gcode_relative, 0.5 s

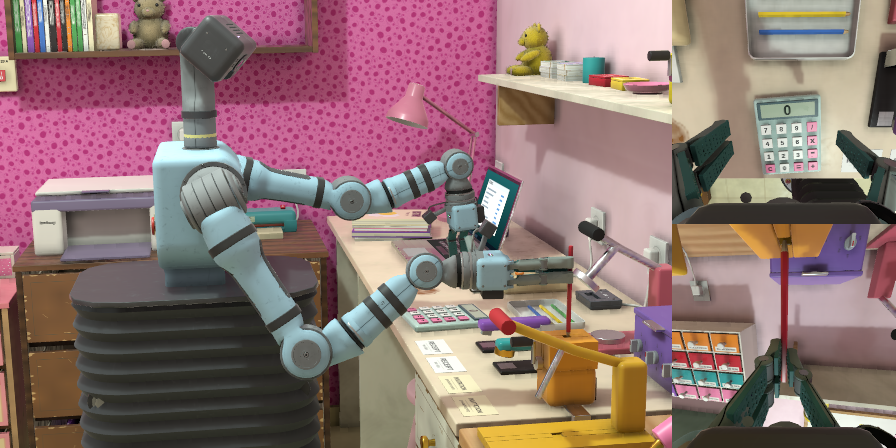R 616 -299 233, 99 -12 0, 12 99 0, 6. L 580 212 114, 10 0 -99, 0 -100 0, 120. Camera 38 -1960 657, 12 97 -19, 99 -12 -2

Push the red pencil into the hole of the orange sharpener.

T1 G91 G1 X0.1 Y-1.3 Z-7.3 A0.0 B0.0 C0.0 S0.3
